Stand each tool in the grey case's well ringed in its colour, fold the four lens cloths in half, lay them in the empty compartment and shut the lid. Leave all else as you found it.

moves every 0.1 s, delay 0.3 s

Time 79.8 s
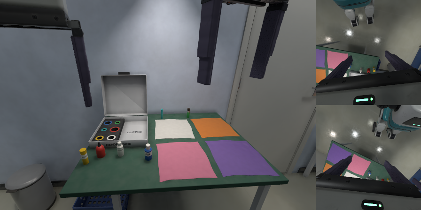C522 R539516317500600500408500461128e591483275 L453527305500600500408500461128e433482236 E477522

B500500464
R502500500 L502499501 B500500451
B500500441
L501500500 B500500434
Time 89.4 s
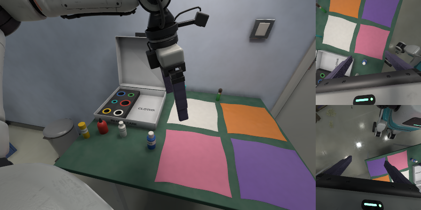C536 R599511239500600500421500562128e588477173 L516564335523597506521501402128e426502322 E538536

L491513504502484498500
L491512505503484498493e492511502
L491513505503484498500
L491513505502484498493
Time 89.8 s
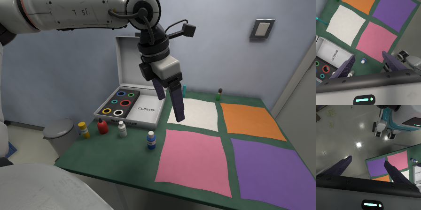C536 R599511239500600500421500562128e587478173 L512569337524596514545502411108e421507323 E538536

L491513504502484498500
L491513504502484498493
L491513504502484498500
L490513505503484498493e498510503
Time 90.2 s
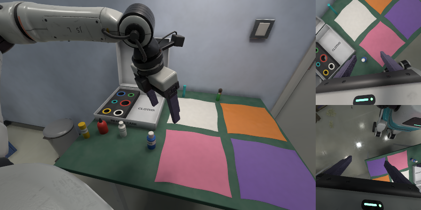C536 R599511239500600500421500562128e588478173 L508575339523594524565503424094e418511323 E538536

L490513505503484498500
L490513504502484498494
L490513504502484498500
L491512504502484498493e502509505
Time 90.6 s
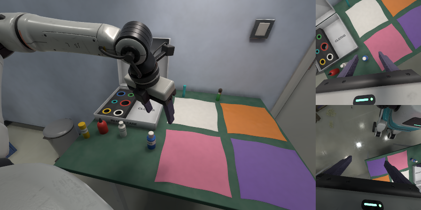C536 R599511239500600500421500562128e588477173 L504581341519593533582504442080e417514324 E538536

L490512504502484498500
L490513504502485498493
L491512503502486498500
L492510503502488499500
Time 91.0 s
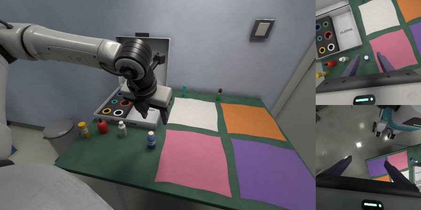C536 R599511239500600500421500562128e587478173 L500586343513591539593502464067e417517325 E538536

L495507502502491499500
L497504501501495500500
L498502500500498500500
L499500500500499500500
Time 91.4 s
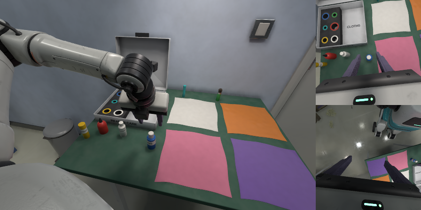C536 R599511239500600500421500562128e588478173 L496591345507589544599500483060e418519326 E538536

L500500500
hold
hold
L500502500
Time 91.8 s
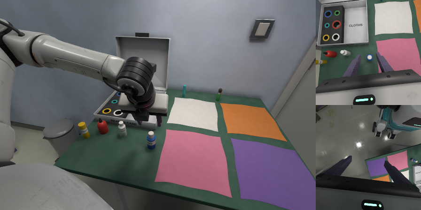C536 R599511239500600500421500562128e588478173 L496592345506589545599500487060e419519327 E538536

L500504500500500500496
L500508500
L500512500500500500491
L500515500e501514505
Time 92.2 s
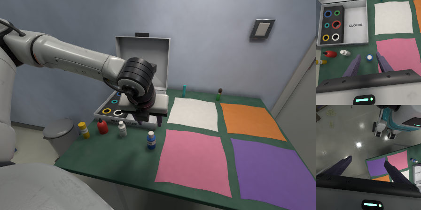C536 R599511239500600500421500562128e588478173 L496593345506589545599500487060e419519327 E538536

L500516500500500500487e500516505
L500517500e501512504
L501517500500500500495e503508504
L501516500e503504503
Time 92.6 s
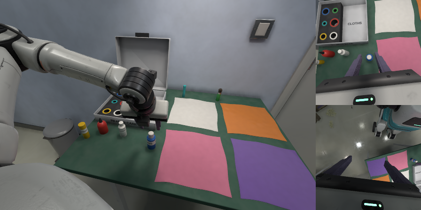C536 R599511239500600500421500562128e587478173 L496598345506589545599500487047e420522328 E538536

L500513500
L500509500
L500505500
L500502500
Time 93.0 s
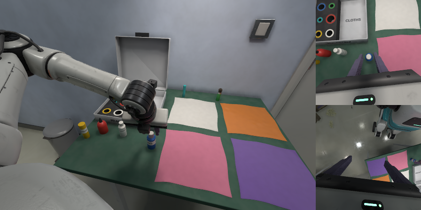C536 R599510239500600500421500562128e587477173 L496605345506589545599500487042e421526330 E538536

hold
hold
hold
L500500500500500500497
hold
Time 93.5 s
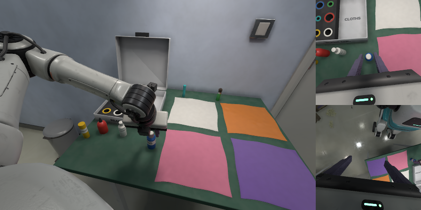C536 R599510239500600500421500562128e587477173 L496607345505589545599500487042e422526330 E538536

hold
L500500500500500500497
L500500500500500500497
L500500500500500500497
L500500500500500500497
L500500500500500500497
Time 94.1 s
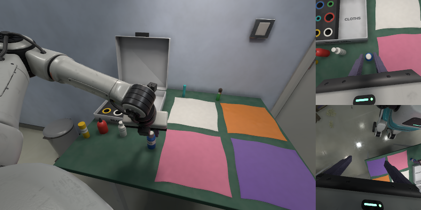C536 R599510239500600500421500562128e587477173 L496607345505589545599500487036e422526330 E538536

L500500500500500500497
L500500500500500500497
L500500500500500500497
L500500500500500500497
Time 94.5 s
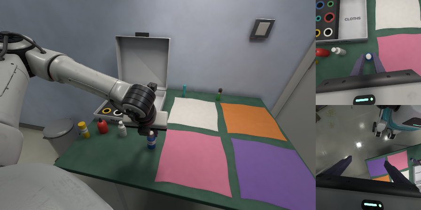C536 R599510239500600500421500562128e587477173 L496607345505589545599500487030e422526330 E538536

L500500500500500500497
L500500500500500500497
L500500500500500500497
L500500500500500500497
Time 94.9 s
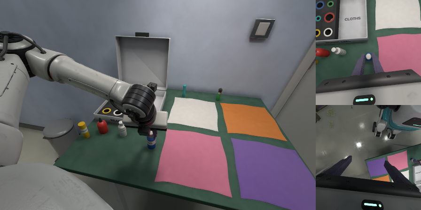C536 R599510239500600500421500562128e587477173 L496607345505589545599500487024e422526330 E538536

L500500500500500500497
hold
L500500500500500500497
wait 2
L500497500
L500492500
L500484501
L499478502
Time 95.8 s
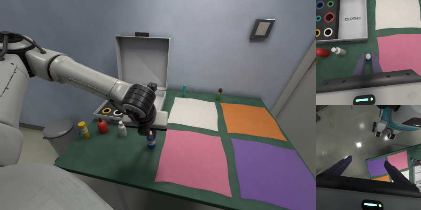C536 R599510239500600500421500562128e587477173 L496607345505589545599500487021e422526330 E538536

L499473502
L499470503
L497471506
L494475511e489496494
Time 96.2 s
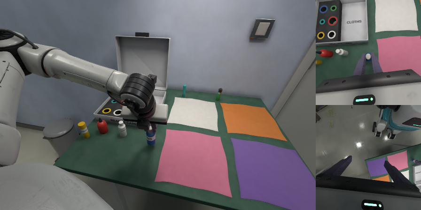C536 R599510239500600500421500562128e587477173 L496599345506589545599500487021e420525329 E538536

L489483520500499500500e486500493
L485490529e483506492
L481496536500498500500
L478499539501497500500
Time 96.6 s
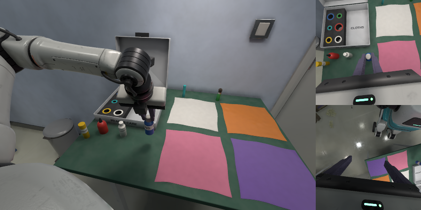C536 R599511239500600500421500562128e587478173 L494588349506589545599500487021e416523327 E538536

L477501541501497500500
L477501541
L477500541500498500500
L477500541501497500500
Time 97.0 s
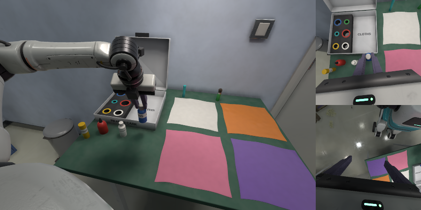C536 R599511239500600500421500562128e588478173 L485586365504589545600500491021e409527323 E538536

L478500541501497500500
L477500541e501497500
L477500541501498500500e502497501
L478499540501497500500
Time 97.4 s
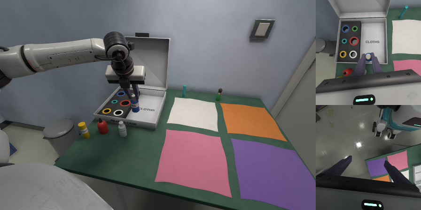C536 R599511239500600500421500562128e588478173 L475587383503589545600500494021e405531321 E538536

L478501540
L478500541501498500500
L478500541501497500500
L478499541
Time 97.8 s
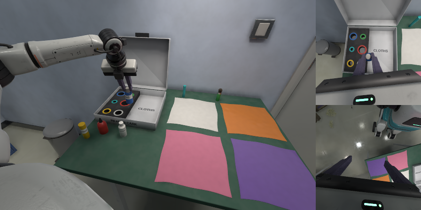C536 R599511239500600500421500562128e588478173 L465587401501589545600500497021e406531322 E538536

L478500541501498500500
L478500540501497500500
L480501537e527495513
L483503532501498501500e529499514
